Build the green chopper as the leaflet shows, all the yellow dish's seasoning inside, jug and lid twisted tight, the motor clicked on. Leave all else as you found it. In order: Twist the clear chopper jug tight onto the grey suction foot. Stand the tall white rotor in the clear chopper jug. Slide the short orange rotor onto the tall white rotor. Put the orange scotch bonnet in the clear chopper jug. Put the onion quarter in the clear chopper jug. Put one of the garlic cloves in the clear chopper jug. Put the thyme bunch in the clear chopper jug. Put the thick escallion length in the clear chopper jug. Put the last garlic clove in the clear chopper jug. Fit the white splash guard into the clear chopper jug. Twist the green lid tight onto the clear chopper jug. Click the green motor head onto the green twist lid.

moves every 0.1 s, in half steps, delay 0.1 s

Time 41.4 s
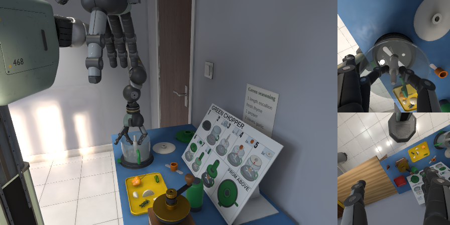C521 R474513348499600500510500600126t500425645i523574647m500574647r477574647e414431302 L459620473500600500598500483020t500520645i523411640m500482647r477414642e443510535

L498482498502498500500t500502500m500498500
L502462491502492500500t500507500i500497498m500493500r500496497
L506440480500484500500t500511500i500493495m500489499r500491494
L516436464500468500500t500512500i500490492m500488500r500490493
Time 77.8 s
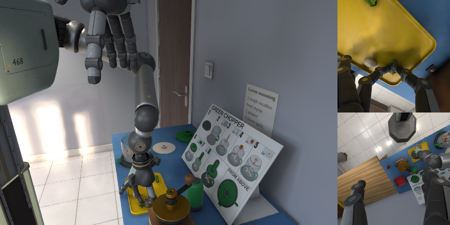C521 R474513347499600500510500600126t500425645i523574647m500574647r477574647e414431301 L477638399501600499577499437011t500515645i523408637m500486646r477407637e473529463

L498488502i500501501r500502501
L500476502500498500500
L497466507
L494456520500496500500
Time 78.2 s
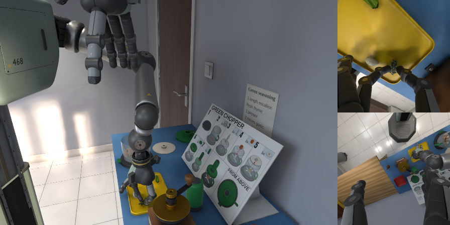C521 R474513347499600500510500600126t500425645i523574647m500574647r477574647e414431301 L477636399500600500578499437011t500515645i523409638m500486647r477409638e474528464

L491448538500492500500
L487446561500486500500e508464566
L482446585500482500500
L478448600500480502500
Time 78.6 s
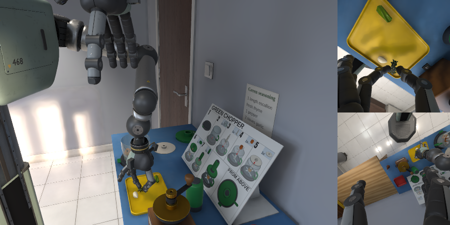C521 R474513347499600500510500600126t500425645i523574647m500574647r477574647e414431301 L475624409501600499583499444011t500515645i523409638m500486647r477409638e475520479

L477448606500478502500e485462605
L478448608500476502500e482442599
L474446611502476502500e473440603
L475448606502476500500e459454606
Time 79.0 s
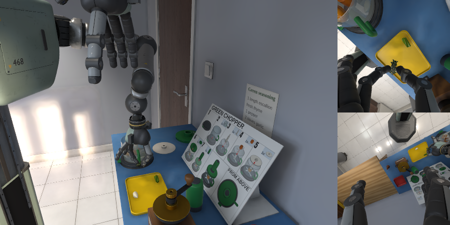C521 R474513348499600500510500600126t500425645i523574647m500574647r477574647e414431301 L470613432500600499591500459011t500515645i523409638m500486647r477409638e471509502

L475452606500476500500e445464604
L476456610500476502500
L476464610500476502500
L476482608502476500500
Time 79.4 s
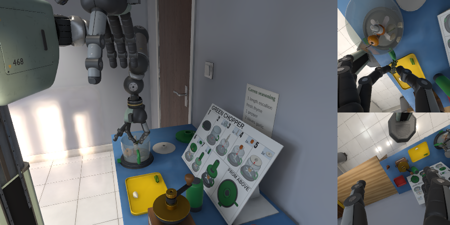C521 R474513348499600500510500600126t500425645i523574647m500574647r477574647e414431302 L465603455500600499597500475011t500515645i523409638m500486647r477409638e456502525

L477502606502476500500
L480526589500480502500
L483544572500484502500
L490556545502490500500
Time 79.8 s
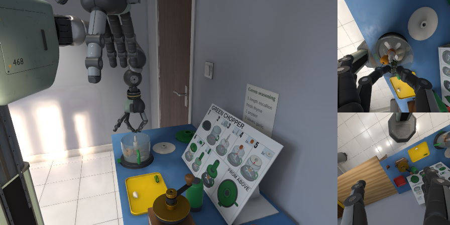C521 R474513348499600500510500600126t500425645i523574647m500574647r477574647e414431302 L461604474499600499600501490011t500515645i523409638m500486647r477409638e440502538

L496564523502494500500
L498560509
L498550500
L497534496500500498500
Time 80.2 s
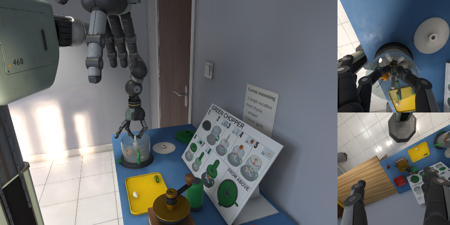C521 R474513348499600500510500600126t500425645i523574647m500574647r477574647e414431302 L459617481499600500600501496011t500515645i523409638m500486647r477409638e436507540

L498520498
L496508499
hold
L498498498
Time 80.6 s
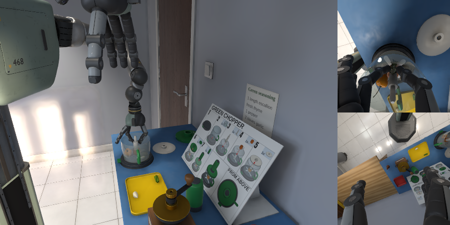C521 R474513348499600500510500600126t500425645i523574647m500574647r477574647e414431302 L459623481500600500600500496011t500515645i523409638m500486647r477409638e437510539

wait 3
L498498498
L497498496
hold
hold
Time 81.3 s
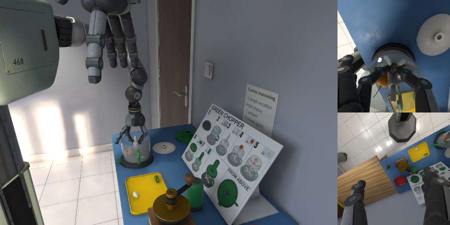C521 R474513348499600500510500600126t500425645i523574647m500574647r477574647e414431302 L459622481500600500600500496011t500515645i523409638m500486647r477409638e437510539

hold
L498496498t500498499m500503499
L498492498t500499500m500501500
L498488498t500501500m500499500
L498482500m500499500
L498466500t500502500m500499500
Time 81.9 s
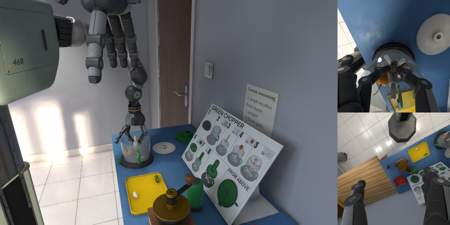C521 R474513348499600500510500600126t500425645i523574647m500574647r477574647e414431302 L459621481500600500600500496012t500515645i523409638m500485647r477409638e437509539

L500448498t500499500m500501500
L499438496t500503500m500498500
L500434492t500507500i500497498m500494500r500497498
L510444478500496500500i500493495r500493495
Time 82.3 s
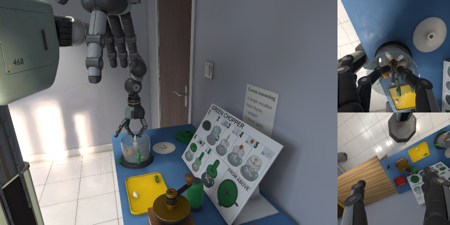C521 R474513348499600500510500600126t500425645i523574647m500574647r477574647e414431302 L459612481500600500600500496014t500516645i523409638m500484647r477409638e435506541

L521460459500492500500i500491493r500491493e545486471
L533478439500490502500i500492494r500492494e572490452
L546492420500488502500i500494495r500494495
L551506407500486500500
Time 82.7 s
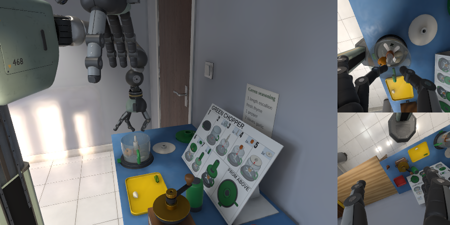C521 R474513348499600500510500600126t500425645i523574647m500574647r477574647e415431302 L466603471499600500600501502027t500523645i523400632m500479647r477400631e448503532

L552518400500484500500i500498498
L552532400500484500500r500499499
L551548403500484498500
L548562409500484498500
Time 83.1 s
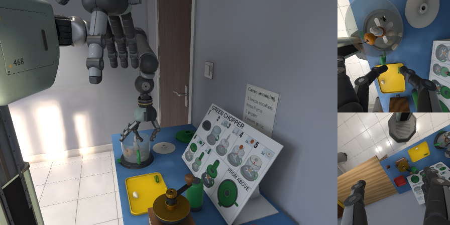C521 R474513348499600500510500600126t500425645i523574647m500574647r477574647e414431302 L476607453499600500599501512027t500523645i523398629m500478647r477398629e462506518

L542570423500486498500e540542411
L530566445500490498500
L519554462
L508538480498498500500
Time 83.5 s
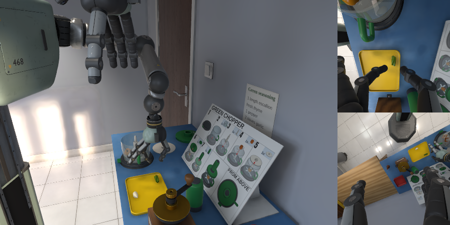C521 R474513347499600500510500600126t500425645i523574647m500574647r477574647e414431302 L486621436500600501598500522027t500523645i523398629m500478647r477398629e471515499

L501522496
L498508502
L498502502500500498500
hold
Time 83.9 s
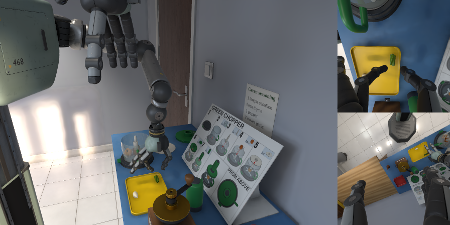C521 R474513348499600500510500600126t500425645i523574647m500574647r477574647e414431302 L487627433499600500597501523027t500523645i523398629m500478647r477398629e471519495

hold
hold
hold
L498498502
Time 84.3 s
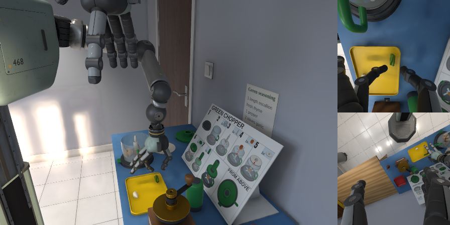C521 R474513348499600500510500600126t500425645i523574647m500574647r477574647e414431302 L487627433500600500597500523027t500523645i523398629m500478647r477398629e471519496

hold
hold
hold
L494506501500496500500t500499500m500501500
L492514501500494500500
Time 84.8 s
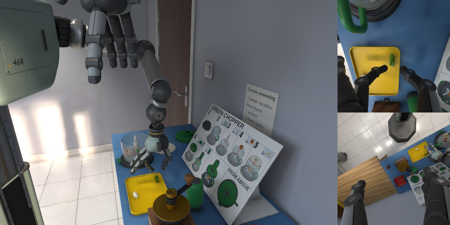C521 R474513348499600500510500600126t500425645i523574647m500574647r477574647e414431302 L487627433500600500597500523027t500523645i523398629m500478647r477398629e471519496

L490526502500492500500
L492534500500492500500
L494532499
L496522501
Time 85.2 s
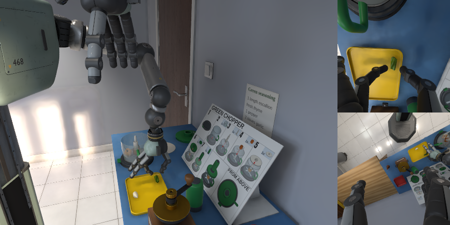C521 R474513348499600500510500600126t500425645i523574647m500574647r477574647e414431302 L486634433499600500596501528025t500522645i523398629m500479647r477398629e470524494

L494510499
L489502498
L485498497
L483498495
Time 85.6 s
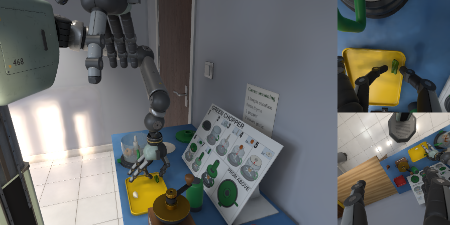C521 R474513348499600500510500600126t500425645i523574647m500574647r477574647e414431302 L485636433500600500596500528025t500522645i523398629m500479647r477398629e470525494

L481498496
L481498496
L481498496
L481498496
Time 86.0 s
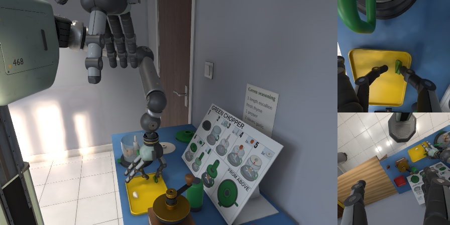C521 R474513348499600500510500600126t500425645i523574647m500574647r477574647e414431302 L481636432500600500596500528025t500522645i523398629m500479647r477398629e469525494

L481500496
L485498497
L494492499
L505484503
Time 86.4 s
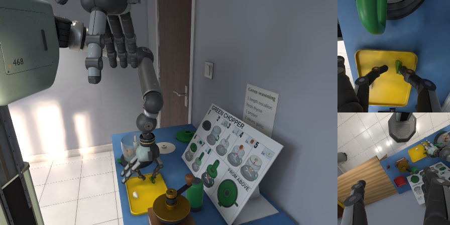C521 R474513348499600500510500600126t500425645i523574647m500574647r477574647e414431302 L478636431500600500596500528025t500522645i523398629m500479647r477398629e469526494

L511474506
L516466507
L515470505e507476503
L509480504
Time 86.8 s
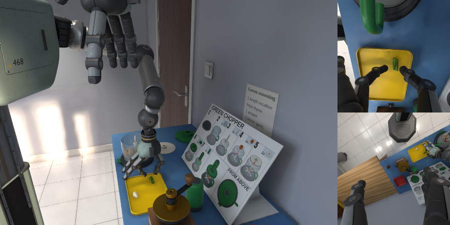C521 R474513348499600500510500600126t500425645i523574647m500574647r477574647e414431302 L480631432500600500596500528025t500522645i523398629m500479647r477398629e470523496

L502490502
L500496500
hold
hold
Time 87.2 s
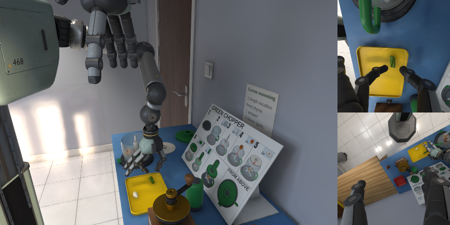C521 R474513348499600500510500600126t500425645i523574647m500574647r477574647e414431302 L482628432500600500596500528025t500522645i523398629m500479647r477398629e471521496

L496504501t500501500m500499500
L494510499500498498500
L494520499500496498500
L493528497500496500500
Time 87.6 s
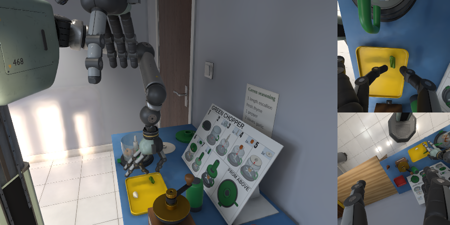C521 R474513348499600500510500600126t500425645i523574647m500574647r477574647e414431302 L482629432500600500596500529026t500523645i523398629m500479647r477398629e470521496

L495534497
L496532499500498500500
L496524501
L498514500
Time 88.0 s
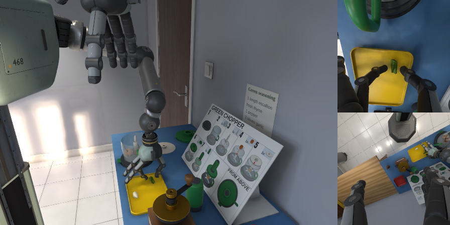C521 R474513348499600500510500600126t500425645i523574647m500574647r477574647e414431302 L481636432500600500595500531027t500523645i523398629m500478647r477398629e470526494

L498506500
hold
hold
hold
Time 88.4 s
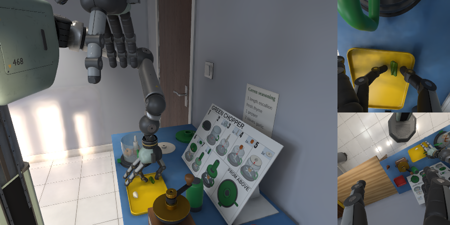C521 R474513348499600500510500600126t500425645i523574647m500574647r477574647e414431302 L481638432500600500595500531027t500523645i523398629m500478647r477398629e469527493

Lt500496500m500504500
L498500500t500495500m500506500
Lt500495500
Lt500494500m500506500
Lt500495500m500506500
